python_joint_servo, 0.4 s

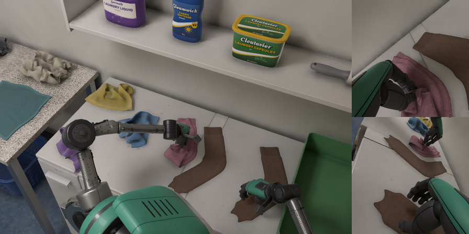R joints 118 48 -85 103 114 -66 -26, 529 -64 901, 0 1 -100, 19 98 1, 49, tips 15 15 124, 21 78 126, 4 79 125, -12 79 121, -27 81 109. L joints 1 134 17 114 89 -50 71, 580 307 888, 0 0 -100, -94 -34 0, 0, tips 13 -38 124, 21 -51 126, 5 -52 126, -13 -47 122, -28 -49 109. Torso joints 101. Base. Camera -160 -311 2066, 52 46 -72, 67 -74 0
right.servo_j([2.061, 0.844, -1.475, 1.793, 1.991, -1.153, -0.452])
right.gripper.move(0.049)
right.move_thumb(0.015, 0.015, 0.124)
right.move_index(0.021, 0.078, 0.126)
right.move_middle(0.004, 0.079, 0.125)
right.move_ring(-0.012, 0.079, 0.121)
right.move_little(-0.027, 0.081, 0.109)
left.servo_j([0.011, 2.334, 0.303, 1.990, 1.555, -0.879, 1.234])
left.gripper.move(0.000)
left.move_thumb(0.013, -0.038, 0.124)
left.move_index(0.021, -0.051, 0.126)
left.move_middle(0.005, -0.052, 0.126)
left.move_ring(-0.013, -0.047, 0.122)
left.move_little(-0.028, -0.049, 0.109)
torso.move(0.101)
base.move(0.000, 0.000, 0.000)

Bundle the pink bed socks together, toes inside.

right.servo_j([2.058, 0.844, -1.477, 1.791, 1.990, -1.152, -0.454])
right.move_index(0.021, 0.079, 0.125)
right.move_middle(0.004, 0.078, 0.125)
right.move_little(-0.028, 0.080, 0.109)
left.servo_j([-0.031, 2.315, 0.331, 1.980, 1.515, -0.894, 1.277])
left.move_thumb(0.020, -0.076, 0.104)
left.move_index(0.019, -0.028, 0.114)
left.move_middle(0.005, -0.040, 0.120)
left.move_little(-0.027, -0.049, 0.109)
